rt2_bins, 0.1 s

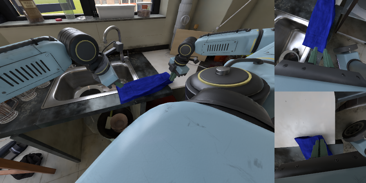R 180 -579 734, 14 -9 -99, -82 54 -17, 3. L 322 -273 836, -1 -48 -88, -89 39 -21, 20. Camera 69 -65 1106, 42 -56 -71, -80 -60 0

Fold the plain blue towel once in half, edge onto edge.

0 130 128 135 128 128 128 249 128 128 128 128 128 128 209
